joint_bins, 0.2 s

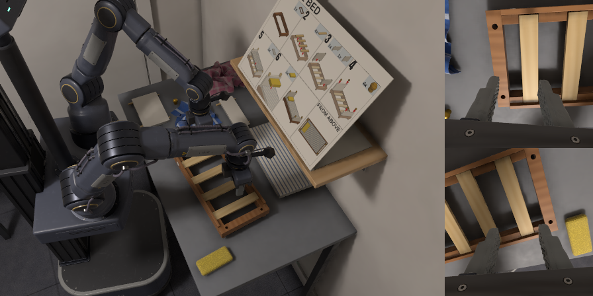R joints -3 27 -1 88 -21 67 6, 500 -241 952, 0 1 -100, 9 -100 -1, 44. L joints -37 38 -8 95 -15 58 50, 432 2 915, 0 0 -100, 18 -98 0, 44. Torso joints 461. Base. Camera 320 -866 2019, 12 58 -81, 98 -20 1

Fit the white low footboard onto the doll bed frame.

128 128 128 128 128 128 128 102 132 128 129 128 127 128 119 102 128 128 128 128
